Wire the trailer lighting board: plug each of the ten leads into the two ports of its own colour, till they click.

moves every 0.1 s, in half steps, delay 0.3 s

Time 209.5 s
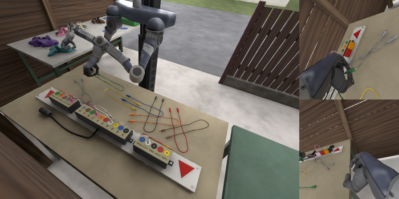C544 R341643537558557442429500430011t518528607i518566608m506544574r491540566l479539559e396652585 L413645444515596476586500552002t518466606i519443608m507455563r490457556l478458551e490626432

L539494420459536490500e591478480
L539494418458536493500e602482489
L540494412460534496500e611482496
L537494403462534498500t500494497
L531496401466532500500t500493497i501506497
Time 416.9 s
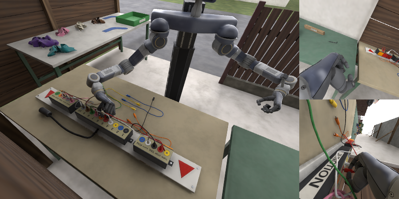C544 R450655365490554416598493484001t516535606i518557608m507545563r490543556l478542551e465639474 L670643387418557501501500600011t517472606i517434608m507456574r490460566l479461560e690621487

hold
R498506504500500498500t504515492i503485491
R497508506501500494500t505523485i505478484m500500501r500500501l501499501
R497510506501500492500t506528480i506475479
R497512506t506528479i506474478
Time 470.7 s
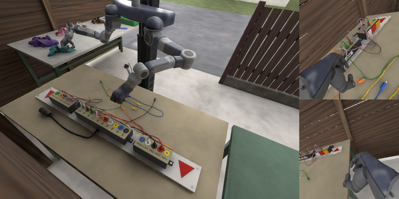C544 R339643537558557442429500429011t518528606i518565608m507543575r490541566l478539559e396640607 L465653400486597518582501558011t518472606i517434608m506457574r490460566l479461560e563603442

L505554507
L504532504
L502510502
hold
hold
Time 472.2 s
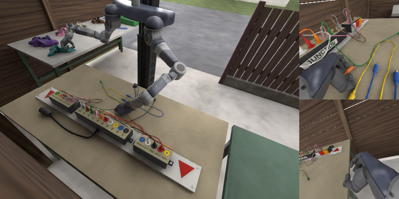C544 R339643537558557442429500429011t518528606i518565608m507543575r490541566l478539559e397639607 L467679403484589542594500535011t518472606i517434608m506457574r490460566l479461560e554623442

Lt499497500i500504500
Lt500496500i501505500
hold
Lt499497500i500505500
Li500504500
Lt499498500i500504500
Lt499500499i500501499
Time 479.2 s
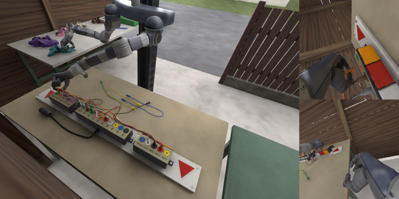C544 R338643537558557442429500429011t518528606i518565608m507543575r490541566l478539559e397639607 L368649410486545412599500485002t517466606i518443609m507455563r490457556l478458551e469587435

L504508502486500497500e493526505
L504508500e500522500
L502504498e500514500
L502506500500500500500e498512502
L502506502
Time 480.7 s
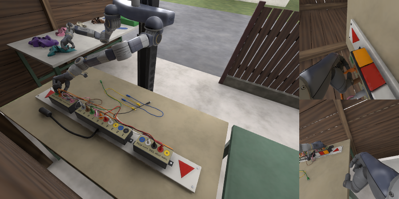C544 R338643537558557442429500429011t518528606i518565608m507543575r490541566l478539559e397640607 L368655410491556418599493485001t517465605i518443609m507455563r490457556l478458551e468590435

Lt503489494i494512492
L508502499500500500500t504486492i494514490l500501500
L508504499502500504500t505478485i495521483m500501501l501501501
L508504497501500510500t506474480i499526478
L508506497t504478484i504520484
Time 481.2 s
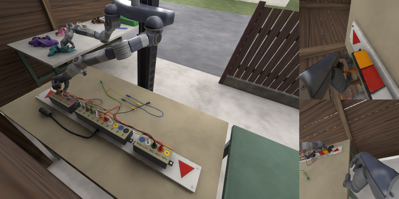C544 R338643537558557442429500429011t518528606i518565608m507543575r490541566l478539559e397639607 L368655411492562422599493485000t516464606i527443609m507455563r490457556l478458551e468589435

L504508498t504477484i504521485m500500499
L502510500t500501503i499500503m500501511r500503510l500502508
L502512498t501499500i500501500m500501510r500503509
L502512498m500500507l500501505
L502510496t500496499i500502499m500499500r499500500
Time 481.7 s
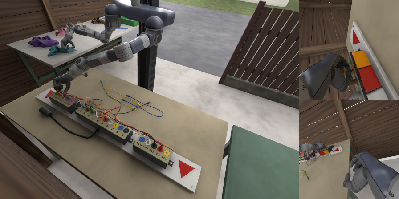C544 R338643537558557442429500429011t518528606i518565608m507543575r490541566l478539559e397639607 L369657411489562422599498485000t518460605i520450606m507456564r490457557l479459552e470591433

L502508496r500500499l501500499
hold
Lr500500499
Ll500500499
hold
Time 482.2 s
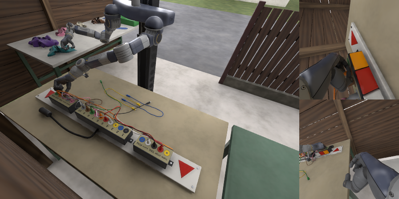C544 R338643537558557442429500429011t518528606i518565608m507543575r490541566l478539559e397639607 L369659412489562422599498485000t517460605i519449606m507456572r490460564l479461558e470593434

L501500494
L501498492
hold
L501498492t501496499m500500499
hold
L501498492
hold
L501498492
hold
L503498494t500499500i500498500m499500501l500500501
L502500498t500506501i499491501m499500502r500500502l500500502
L502500500t500511502i498486502e496492504
L504498504t500512503i498487502m500500502r500500502e494494503
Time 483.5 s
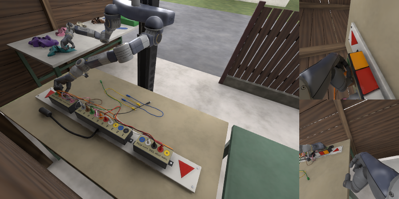C544 R338643537558557442429500429011t518528606i518565608m507543575r490541566l478539559e397639607 L369659412489562422599498485000t518460605i519449606m507456571r490460563l479461557e470593434

L505494509500492500500t500507501i499491501
L505490509500482500500t500502500i500498500
L501484506500474500500t500500499
L500484504500470500500i500501500
L498486500500470502500
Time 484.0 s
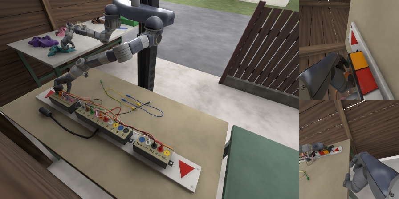C544 R338643537558557442429500429011t518528606i518565608m507543575r490541566l478539559e397640607 L369658413493562422599498489012t518472607i518433608m506456574r490460566l478461559e469592434

L498488498500474500500
L502492498500486500500
L504496500500496500500
hold
L502498500
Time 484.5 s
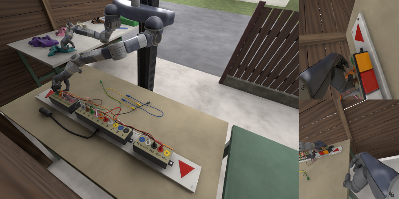C544 R338643537558557442429500429011t518528606i518565608m507543575r490541566l478539559e397640607 L369655413512562422599498514012t518472606i518434608m506456574r490460566l478461559e461593440

L502498500500498502500
L502498498497488506500
L503498494497480508500e480504522
L505498494497476510500
L505496494497474510500
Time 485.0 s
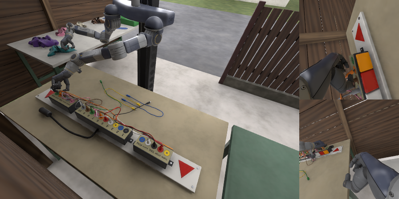C544 R338643537558557442429500429011t518528606i518565608m507543575r490541566l478539559e397640607 L369655413514562422599499516012t518472606i518434608m506456574r490460566l478461559e461593441

L505498494497474510500
L505496492497476510500
L505498490497484506500
L507498489
L507498489500500502500
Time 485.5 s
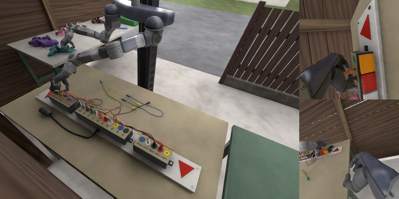C544 R338643537558557442429500429011t518528606i518565608m507543575r490541566l478539559e397639607 L370655411526561425592508539012t518472606i518434608m506456574r490460566l478461559e455596447

L507498489
L507498491
L507498495
hold
hold
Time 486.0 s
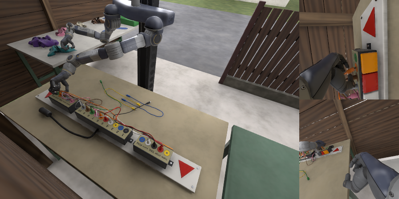C544 R338643537558557442429500429011t518528606i518565608m507543575r490541566l478539559e397639607 L371654408528561426590510543012t518472606i518434608m506456574r490460566l478461559e454597448

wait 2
L502500502t500496500i500504500
Lt500495500i500505500
L502498502i501505500
Li501505500
Lt500499500i501505500
Lt500498500i500505500
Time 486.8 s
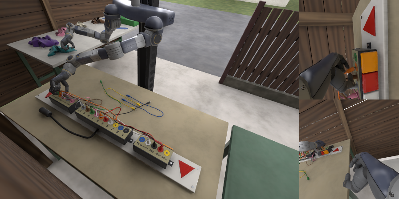C544 R338643537558557442429500429011t518528606i518565608m507543575r490541566l478539559e397639607 L372655408528561426590510543007t518469606i518437608m506456574r490460566l478461559e455597448

Lt500500499i500502499
Lt501495497i501505496m500500498r500500498l501500499
L504494498t501491495i502509494m500500497r500500497l501500497
L506490499498502498500t501490495i502510494m500500497r500500497
L504490502492508495500t501489495i502511495m500500497r500500497l501500497
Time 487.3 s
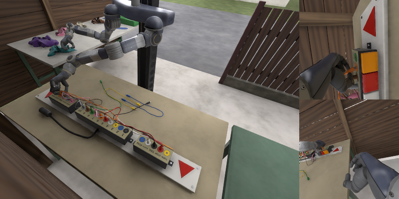C544 R338643537558557442429500429011t518528606i518565608m507543575r490541566l478539559e397639607 L371654408528561426590510543003t518467607i518442609m506456574r490460566l478461559e455597448

L500494504487516491500m500500497r500500497
L497494506483520488500m500500497r500500497l500500498
L497494506481520488500i499511494m500500497r500500497l500500498
L499494506481518488500e498490502
L500496504483518488500m500500497r500499498l500499498
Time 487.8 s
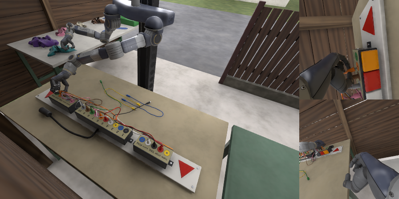C544 R338643537558557442429500429011t518528606i518565608m507543575r490541566l478539559e397639607 L371653408526556422593509536000t518465606i521444608m506456569r490460561l479461555e455596447

L497496506483520488500
L500496504483520486500
L499494506483520488500m500499498r500499499l500499499
L500496504483518488500
L500496502489512493500
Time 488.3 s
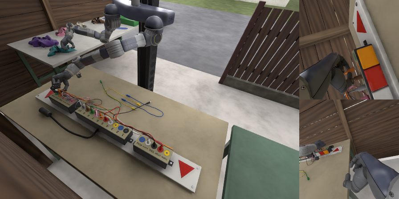C544 R338643537558557442429500429011t518528606i518565608m507543575r490541566l478539559e397639607 L370651409516540410598502518000t518465606i518444608m506456565r490459558l479460552e456594446

Li502511493r499499499l500499499
hold
hold
L504502500498500504500
L504506500493500505500
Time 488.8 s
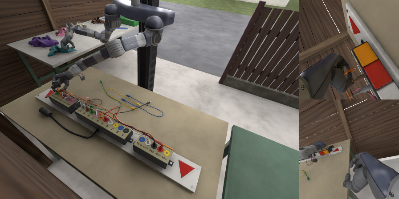C544 R338643537558557442429500429011t518528606i518565608m507543575r490541566l478539559e397639607 L369650410506528404600495505001t518465606i518444608m506455563r490458557l478459551e457592445

L502508502e500526502
L502506502e500526500
L504506498
L504504498
L504508500
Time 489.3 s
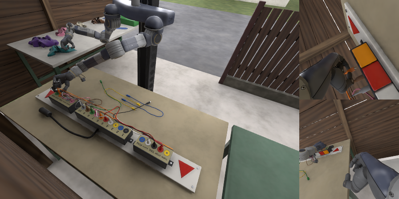C544 R338643537558557442429500429011t518528606i518565608m507543575r490541566l478539559e397639607 L368651410506525403600497505001t518465606i519444608m506455563r490458556l478458551e457595445

L502508502
L502508502510500501500
L502506500520500500500
L504506500526500501500
L504504502528500501500
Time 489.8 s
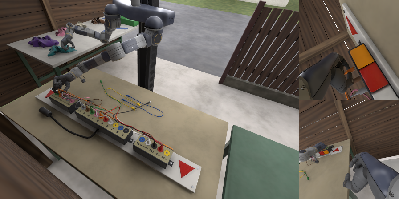C544 R338643537558557442429500429011t518528606i518565608m507543575r490541566l478539559e397639607 L368653410506525403600497505001t518465606i519444608m506455563r490458556l478458551e457597445

L504504502526500501500
L504504502524500501500
L504504504516500502500
L502506504508500501500
hold
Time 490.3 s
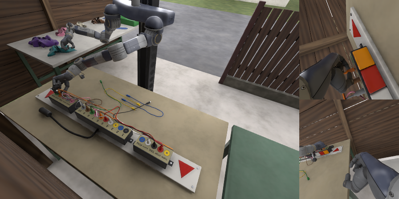C544 R338643537558557442429500429011t518528606i518565608m507543575r490541566l478539559e397639607 L368654410506545411600498505001t517465606i518443608m506455563r490458556l478458551e461595441

hold
L505506507502500504500t502487494i503514491r500499500
L507510507501500508500t503479487i505521484m500500501l501501501
L507512507t504474482i506525479
L507516507
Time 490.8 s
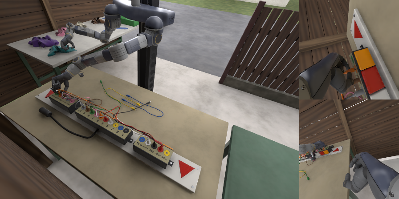C544 R338643537558557442429500429011t518528606i518565608m507543575r490541566l478539559e397639607 L368655410506551414600498506001t517465606i518443608m506455563r490458556l478458551e462595440

L507518507t505474482i507526478m500500499l500499500
L507522507i507527477e493504505
L505520507
L507522507
L507522507502502498500
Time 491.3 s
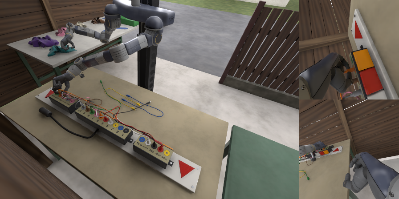C544 R338643537558557442429500429011t518528606i518565608m507543575r490541566l478539559e397639607 L369656410504551414600502506000t517463606i518442609m506455563r490457556l478459551e463596439

L505522507
hold
hold
L503514506
L504506504
L502502504
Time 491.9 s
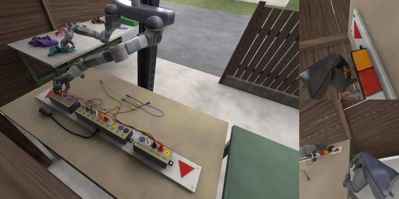C544 R339643537558557442429500429011t518528606i518565608m507543575r490541566l478539559e397639607 L369656410504550414600503506000t516463605i518442609m506455563r490457556l478458551e462596440

L502498504
hold
hold
Lt503480487i505522485
Lt501493496i502509496
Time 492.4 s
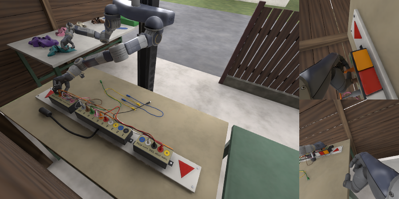C544 R338643537558557442429500429011t518528606i518565608m507543575r490541566l478539559e397639607 L369656410504551414600502506000t517463605i518442609m506455563r490457556l478458551e463595440

Lt500501500i500499500
Lt500502500i500498500
Lt500503500i499497499
Lt500504500i499496499
Lt500507500i499494499m500501505r500501502l500502503
Lt501504500m500501506r500502506l500501503
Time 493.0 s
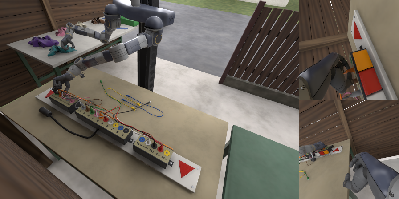C544 R338643537558557442429500429011t518528606i518565608m507543575r490541566l478539559e397639607 L369656411504552414600501505003t516465606i518440609m506455562r490457556l478458551e463595440

Li500498500m500500506r500501505l500501504
Lm500500506r500500502
L504494504m500500505r500500502l501502504
L504480521m500500504r500500502
L506460539m500500502r500500502l501501503
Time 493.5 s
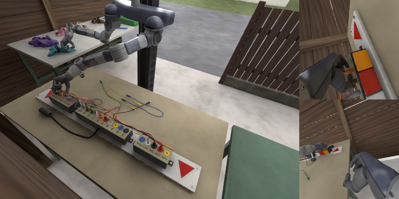C544 R338643537558557442429500429011t518528606i518565608m507543575r490541566l478539559e397639607 L369656411504552414600501505011t517471606i517434608m506456569r490459561l478459555e463595440

L514436554502500500500r500500502
L524422561506498501500e507448495
L537436564518494500500e515452490
L549460566532490501500r500501501e522470484
L557484565544486505500e531490477
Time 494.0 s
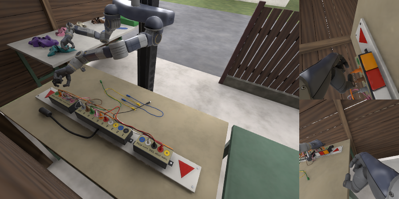C544 R338643537558557442429500429011t518528606i518565608m507543575r490541566l478539559e397639607 L370646420504553415600502505011t517471606i518434608m506456574r490459565l479461559e463591439

L562502563552484506500e539500472
L562514561556484506500
L558518557557484508500
L557520552557484510500
L557520550555484512500e560540470
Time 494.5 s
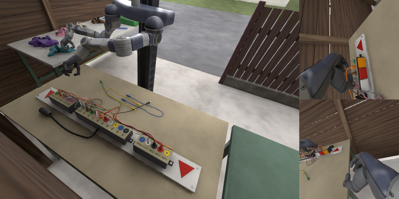C544 R338643537558557442429500429011t518528606i518565608m507543575r490541566l478539559e397640607 L384641438508579440599502516011t517471606i518434608m506456574r490460566l479461559e471583434

L557520550555484514500e567548473
L557522550555484516500e573556478
L559524551552484518500
L561528553552484518500
L560536555550484520500
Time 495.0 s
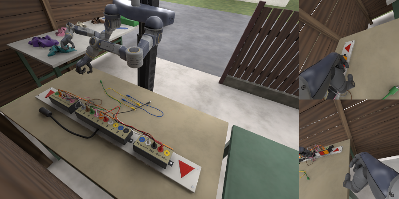C544 R338643537558557442429500429011t518528606i518565608m507543575r490541566l478539559e397639607 L399647455503599488595501531011t517471606i518434608m506456574r490460566l479461559e487594425

L560548555546486519500e598594521
L549558546536490516500e591586532
L537564534527492513500e574576540
L522564522e547556533
L509556509504500502500e522532520
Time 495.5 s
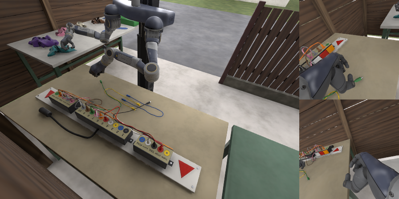C544 R338643537558557442429500429011t518528606i518565608m507543575r490541566l478539559e397640607 L413657471484593532590500544011t517471606i518434608m506456574r490460566l479461559e511616425

L504534502
hold
hold
L502498498
L500500498
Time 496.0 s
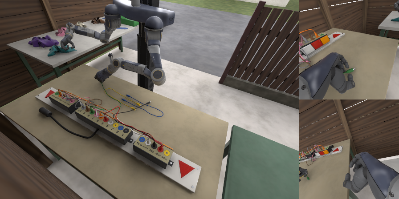C544 R338643537558557442429500429011t518528606i518565608m507543575r490541566l478539559e397639607 L417670475479589540589500546011t517471606i518434608m506456574r490460566l479461559e523630433

L495512493
L487524489500502500500
L489532491
L493532493500502500500
L498526498
L502520500
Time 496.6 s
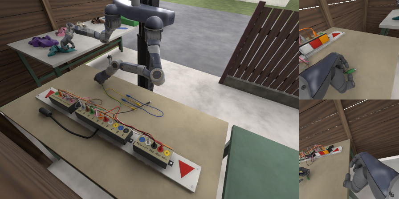C544 R338643537558557442429500429011t518528606i518565608m507543575r490541566l478539559e397639607 L415674473479589540589500545011t517471606i518434608m506456574r490460566l479461559e522630433

hold
hold
hold
Lt500496501i500504500
Li500505500
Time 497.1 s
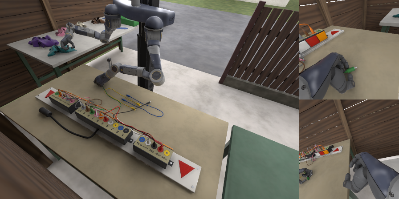C544 R338643537558557442429500429011t518528606i518565608m507543575r490541566l478539559e397639607 L414679473479589540589500545011t517471606i518434608m506456574r490460566l479461559e522632434

Li500505500
Lt500498500i501505500
Li501505500
Lt499498500i500505500
Lt499501500i500501500
Lt500497498i501503498m500500499r500500499l500500499
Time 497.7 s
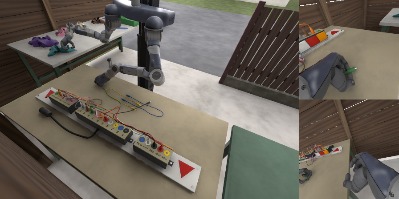C544 R338643537558557442429500429011t518528606i518565608m507543575r490541566l478539559e397639607 L414679473479589541589500545004t518467606i518441608m506456574r490460566l479461559e522632434

Lt501492496i502507496m500500497r500500497l501500497
Lt501489495i502510494
L502502500t501492497i501508496m500500497r500500497l501499497
Lt500495499i500506498m500500497r500500497
Lt500493498i500507497m500500497l500500498
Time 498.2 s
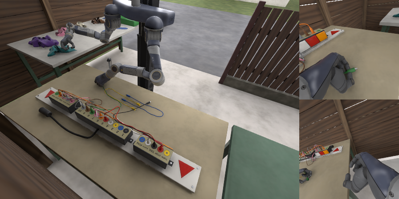C544 R338643537558557442429500429011t518528606i518565608m507543575r490541566l478539559e397639607 L414679473480589540589500545001t518466605i520443607m506456572r490460564l479461557e522632434

Lt500492497i501508496m500500497r500500497l500500498
Lt501491496i502509496m500500497l500500498
L502498498t501489495i502510495m500500497r500499497l500499498
L502472500i502510494m500500497l500499498
L502442500498500500500t501491496i501509495r500499498e488468479
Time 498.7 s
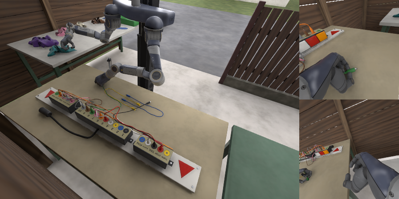C544 R338643537558557442429500429011t518528606i518565608m507543575r490541566l478539559e397639607 L414679473479589541589500545001t518466606i519444607m506456567r490460559l479460554e522632434

L498418500489504495500t501495498i500506497m500499498r500499499l500499499
L492408495477508489500i499505497r500499499l500499499
L480408484466514484500t501494497i500506497r500499499
L465414472456518481500t501492496i501507496r499499499e397386467
L454430461450518480500t501494497r499499499e395386483
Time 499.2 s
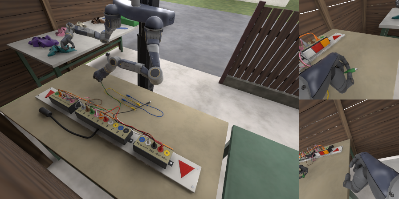C544 R338643537558557442429500429011t518528606i518565608m507543575r490541566l478539559e397639607 L413666472483592535590500543001t518466606i519444608m506456563r490458557l478459551e518626430

L447452452448518482500t501496498i501505497e407408500
L443470448445520484500t501495498e416426513
L445482448445520488500e423440522
L445490448445520490500t501494497i501507496e433454525
L448492446445518490500t501492497i501508496e443464526
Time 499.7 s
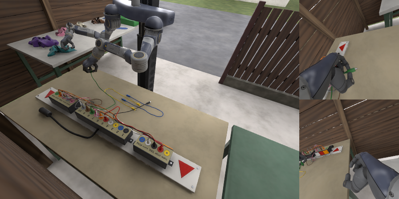C544 R338643537558557442429500429011t518528606i518565608m507543575r490541566l478539559e397639607 L402648461502600493596500528002t518466606i519443608m506455563r490457556l478458551e493599424

L448492444442518494500t500491496i501509495e447468528
L446494442442520496500t501490495e451482529
L442494439444520498500t501489494i502510494e457490527
L441498435446518498500e463494526
L439496433450518501500t501488495i502512494e469504523
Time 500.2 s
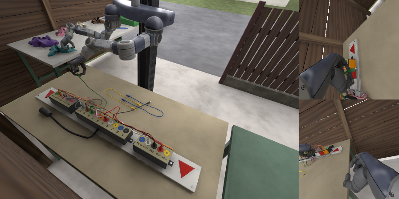C544 R338643537558557442429500429011t518528606i518565608m507543575r490541566l478539559e397640607 L387645444506582443600500510001t518466606i519444608m506455563r490457556l478458551e475586430

L439496431457516503500e472510521
L441508429474510503500e474522519
L445516430486506502500e478528518
L460530445t504488493i496510493
L478536465
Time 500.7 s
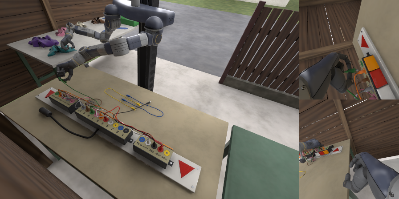C544 R338643537558557442429500429011t518528606i518565608m507543575r490541566l478539559e397640607 L369642424495549413600500495000t517466607i525445608m506455563r490457556l478458551e465585437

L494526483
Lt503490495i502509495
Lt501493497i501506497
Lt501495497i500505497
Lt500495498
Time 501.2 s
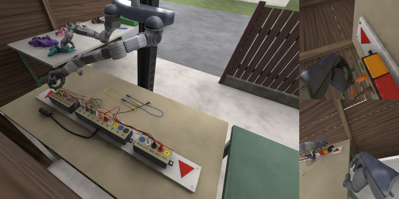C544 R338643537558557442429500429011t518528606i518565608m507543575r490541566l478539559e397640607 L361649414494545411600500493001t519465606i519444608m506455563r490457556l478458551e461592441

hold
L502500502
hold
hold
hold
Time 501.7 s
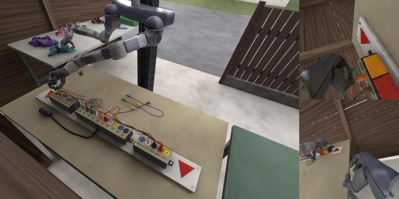C544 R338643537558557442429500429011t518528606i518565608m507543575r490541566l478539559e397640607 L361649414493545411600500493002t519466606i518444608m506455563r490457556l478458551e461593441

L502504500492500495500
L500508502487500491500
L500510504485500488500
L500510504485500488500
L502510502491500493500
L504506500
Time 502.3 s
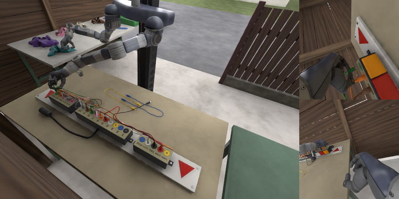C544 R338643537558557442429500429011t518528606i518565608m507543575r490541566l478539559e397640607 L361650414495541409600496493002t519466606i518444608m506455563r490457556l478458551e459594443

L504504498
L504506500
L502506502
L502508500
L502510500510498499500t500493497i501507496
